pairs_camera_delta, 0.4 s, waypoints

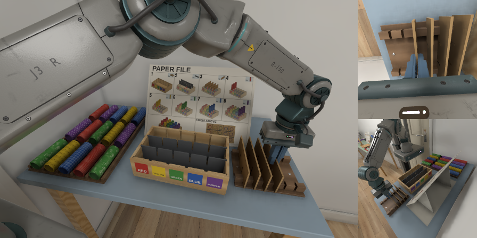R 285 122 485, 1 84 54, -98 -10 16, 3. Camera 427, -1 -84 -54

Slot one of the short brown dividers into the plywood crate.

position x=-13 y=-59 z=-36 rotation rx=-0.1 ry=+0.2 rz=+0.2 grip=-3
